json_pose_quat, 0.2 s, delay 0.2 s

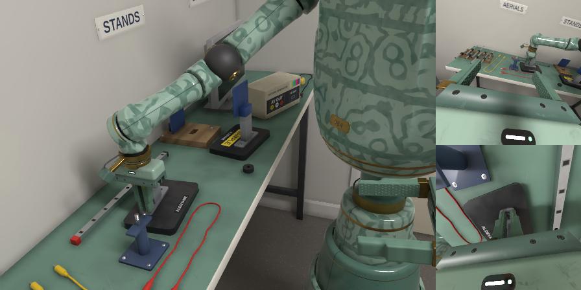R 551 -168 36, -1 0 -100, 70 -72 -1, 10. L 343 292 257, 74 -67 -12, -67 -74 -2, 110. Base. Camera 645 570 567, -32 -82 -47, -92 39 -7
{"right": {"position": [0.551, -0.168, 0.036], "rotation": [0.002, -0.927, -0.376, 0.003], "gripper": 0.010}, "left": {"position": [0.343, 0.292, 0.257], "rotation": [0.232, 0.696, -0.276, 0.621], "gripper": 0.110}, "base": [0.000, 0.000, 0.000]}

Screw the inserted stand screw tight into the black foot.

{"right": {"position": [0.552, -0.169, 0.035], "rotation": [0.003, -0.989, -0.145, 0.003], "gripper": 0.020}}
